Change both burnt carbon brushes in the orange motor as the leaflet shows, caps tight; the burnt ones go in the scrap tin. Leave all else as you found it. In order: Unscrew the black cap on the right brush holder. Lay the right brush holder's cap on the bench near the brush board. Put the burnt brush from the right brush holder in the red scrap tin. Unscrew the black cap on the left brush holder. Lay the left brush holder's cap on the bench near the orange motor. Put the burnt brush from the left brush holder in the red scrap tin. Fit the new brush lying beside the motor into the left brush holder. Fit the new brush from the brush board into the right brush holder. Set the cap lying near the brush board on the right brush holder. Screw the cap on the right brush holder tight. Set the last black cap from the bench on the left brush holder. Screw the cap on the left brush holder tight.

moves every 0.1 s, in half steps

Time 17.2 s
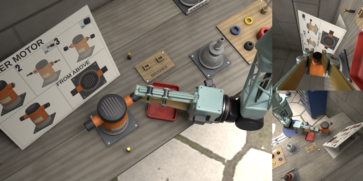C569 R513735336402501518501600499028e587617334

R501502498502500501500
hold
hold
R506500506
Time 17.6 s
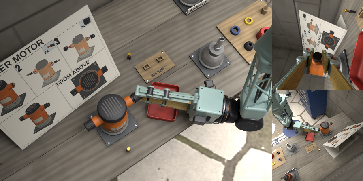C569 R514735336402500518500600500028e587618335

R517500515501500498500
R525504532511500490500
R525508548521502480500
R519512565533502469500
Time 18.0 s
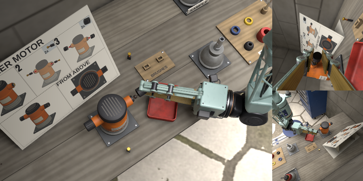C569 R518736342402504519506599508028e593615338

R510514576544504459500
R506514583548504452500
R501514583548504448500
R497514585548502445500
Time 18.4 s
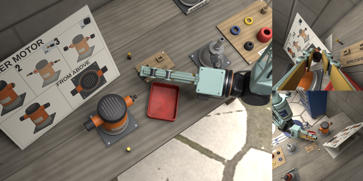C569 R519739357405521523529588537028e602601334

R495516586546500444500
R493518589544498443500
R491520588543496444500
R488522589541494441500
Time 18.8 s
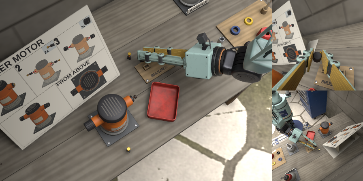C569 R518744378417547531554551567028e603590326

R487528590538494441500
R490534585534494444500
R491540576530494448500
R492542551521496461500
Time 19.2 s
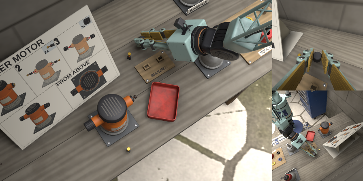C569 R516752396436566538559510580028e599589322

R495540527512500477500
R498528511506502490500
R497516501502502497517
R499506497
